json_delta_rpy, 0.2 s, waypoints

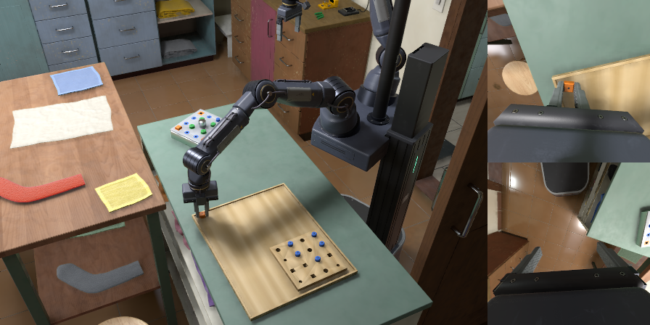R 446 -1 309, 0 0 -100, 0 100 0, 110. L 159 805 31, 0 0 -100, -64 -77 0, 19. Base. Camera -691 1522 1157, 52 -57 -64, -74 -67 -1

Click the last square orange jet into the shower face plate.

{"right": {"position": {"x": -0.1, "y": 0.1, "z": 0.1}}, "left": {"position": {"x": -0.5, "y": -0.3, "z": 9.2}, "grip": 0.00}}
